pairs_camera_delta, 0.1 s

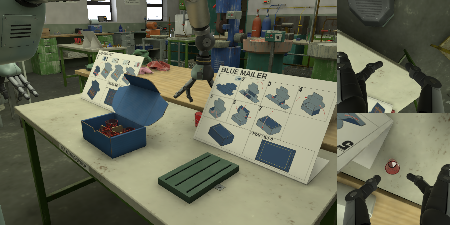R 133 -55 1109, -4 94 33, -98 -9 16, 60, tips 0 -40 145, 23 102 130, 0 38 147, -23 101 131. L -633 -65 1080, 1 94 34, -95 -9 29, 51, tips 0 36 144, 23 -101 131, 0 -33 146, -23 -99 132. Base. Camera 1220, -1 -94 -33

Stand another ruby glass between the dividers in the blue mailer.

R: position x=-1 y=+13 z=+4 rotation rx=+0.4 ry=+0.1 rz=-0.3 grip=+1 index index_x=+0 index_y=+1 index_z=+0 middle middle_x=+0 middle_y=+0 middle_z=+0 ring ring_x=+0 ring_y=+2 ring_z=-2 | L: position x=+0 y=+0 z=+0 grip=+1 thumb thumb_x=+0 thumb_y=+0 thumb_z=+0 index index_x=+0 index_y=-2 index_z=-2 middle middle_x=+0 middle_y=-1 middle_z=+0 ring ring_x=+0 ring_y=-3 ring_z=-3 | base forward=+0 left=+0 turn_left=+0.0
